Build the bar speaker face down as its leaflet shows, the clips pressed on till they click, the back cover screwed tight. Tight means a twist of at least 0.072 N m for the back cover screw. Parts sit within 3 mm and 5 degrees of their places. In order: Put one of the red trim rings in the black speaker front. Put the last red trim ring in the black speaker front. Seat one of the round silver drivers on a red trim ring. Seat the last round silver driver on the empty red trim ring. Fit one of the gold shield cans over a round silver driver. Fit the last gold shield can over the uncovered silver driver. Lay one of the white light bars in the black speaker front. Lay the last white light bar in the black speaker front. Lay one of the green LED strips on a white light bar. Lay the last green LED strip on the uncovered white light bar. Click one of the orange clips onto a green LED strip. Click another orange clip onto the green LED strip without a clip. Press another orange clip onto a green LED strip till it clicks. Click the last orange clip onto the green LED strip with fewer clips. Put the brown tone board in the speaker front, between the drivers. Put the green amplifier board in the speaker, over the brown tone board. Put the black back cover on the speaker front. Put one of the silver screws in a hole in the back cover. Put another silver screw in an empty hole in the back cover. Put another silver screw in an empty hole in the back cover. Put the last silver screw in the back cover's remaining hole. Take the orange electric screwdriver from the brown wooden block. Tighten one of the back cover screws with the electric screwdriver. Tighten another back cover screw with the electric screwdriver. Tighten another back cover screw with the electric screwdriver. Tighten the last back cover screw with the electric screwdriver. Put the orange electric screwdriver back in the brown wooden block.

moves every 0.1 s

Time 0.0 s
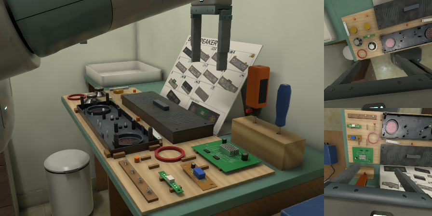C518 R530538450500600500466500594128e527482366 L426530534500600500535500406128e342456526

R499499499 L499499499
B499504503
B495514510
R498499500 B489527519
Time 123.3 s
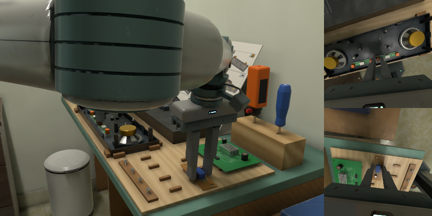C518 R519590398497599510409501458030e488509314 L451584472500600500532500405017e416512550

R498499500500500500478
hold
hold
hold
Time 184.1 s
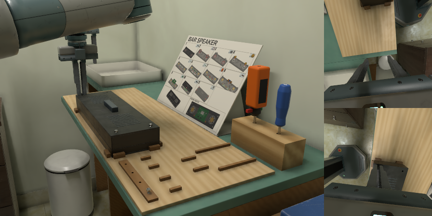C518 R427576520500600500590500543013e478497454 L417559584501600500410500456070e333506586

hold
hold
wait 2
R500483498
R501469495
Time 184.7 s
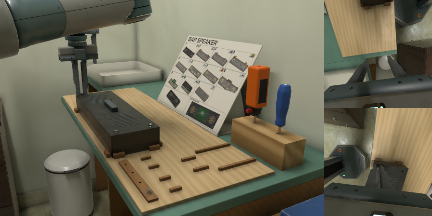C518 R427576520500600500590500543013e478497454 L417559584501600500410500456070e333506586

R510468478
R519478457
R528489441
R532496433500500501510e540492444
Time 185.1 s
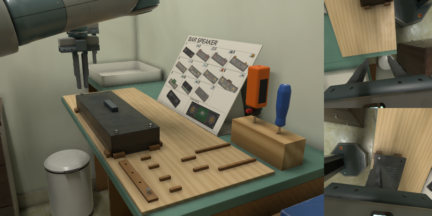C518 R432568508500600501590500543016e488491440 L417559584501600500410500456070e333506586

R533498431e539494440
R532499430e537497437
R532499429
R532500429
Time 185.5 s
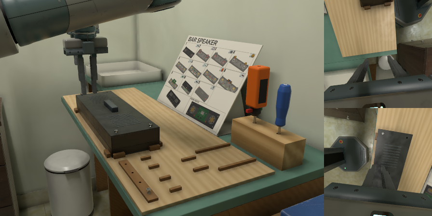C518 R441567489500600501590500543023e497490425 L417559584501600500410500456070e332506586

R533500429
R533500429
R533500429e520503422
R533500429
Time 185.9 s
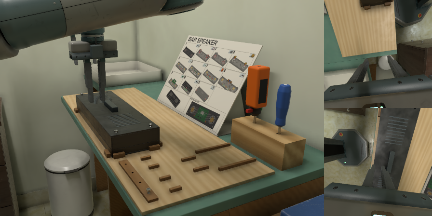C518 R453568464499600501590500543023e507491394 L417559584501600500410500456070e332506586

R533500429
R533500428
R532499429e500508410
R532499429e493509410
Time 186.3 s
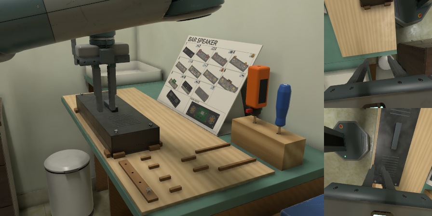C518 R462568445499600501590500543023e508493373 L417559584501600500410500456070e332506586

R532499429e487511407
R532500429e480513408
R532500430
R533500430
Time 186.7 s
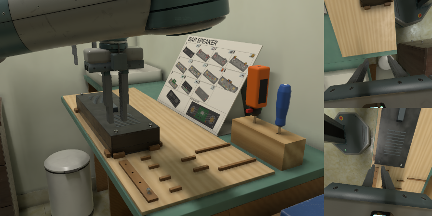C518 R473567423499600501590500543023e502497343 L417559584501600500410500456070e332506586

R532500430
R532500430
R532500430
R532502431499500499500
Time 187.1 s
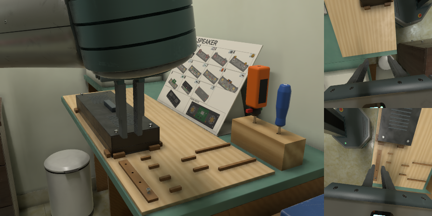C518 R483568401499600501590501543023e489504316 L417559584501600500410500456070e332506586

R528513439
R523526450
R515534467
R508533483
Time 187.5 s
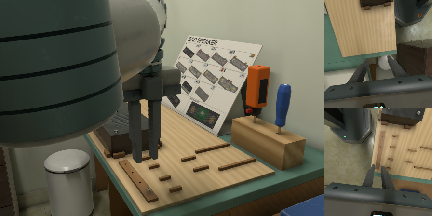C518 R491574384499600501590501543023e476510300 L417559584501600500410501456070e333506586

R503523493
hold
hold
R499501500
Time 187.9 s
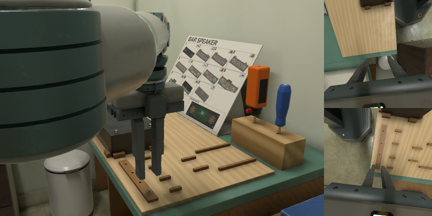C518 R492580382499600500590500543023e474512299 L417559584500600500410500456070e333506586

R499500500
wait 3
R499499500
R498499501
hold
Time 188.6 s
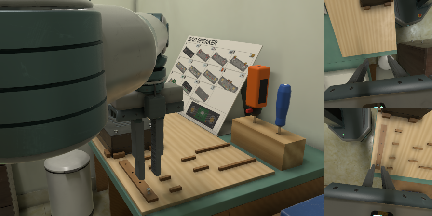C518 R491580383500600500590500543023e475512299 L417559584501600500410500456070e333506586

hold
hold
hold
R500510499
R500519499
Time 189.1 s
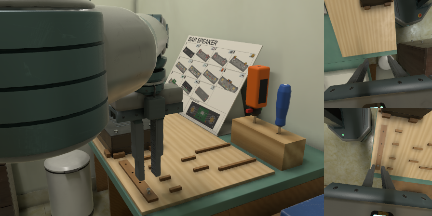C518 R491582383500600500590500543023e475512300 L417559584501600500410500456070e333506586

R500525499
R500523499
R500516500
hold
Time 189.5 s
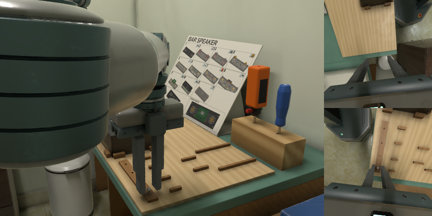C518 R492588383500600500590501544023e475513300 L417559584501600500410500456070e333506586

R499503500
hold
hold
hold
R499499499500500499477
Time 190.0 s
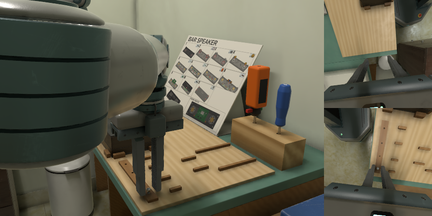C518 R492589383500600500590500543023e475513300 L417559584501600500410500456070e333506586

hold
hold
hold
R499497500
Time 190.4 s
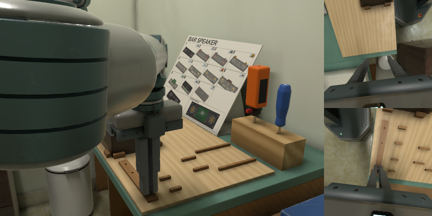C518 R492589383501600500590500543008e475513300 L417559584501600500410500456070e333506586

R499483500
R500466500
R500449501
R498442505
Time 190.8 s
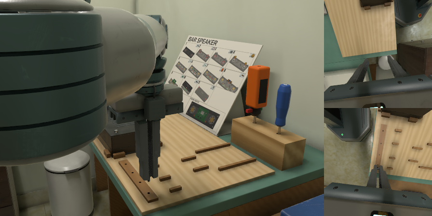C518 R492579383501600500590499543008e475512299 L417559584501600500410500456070e333506586

R493446519e519482520
R488457536e533477536
R483473553e544472551
R480486564
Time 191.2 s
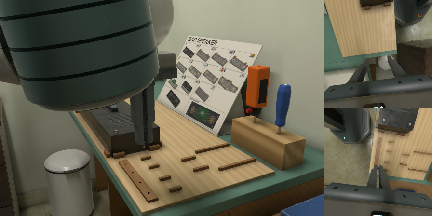C518 R489566395501600500590499543008e483506308 L417559584500600500410500456070e333506586

R478494570
R477497571
R476499572
R476499572e535483584
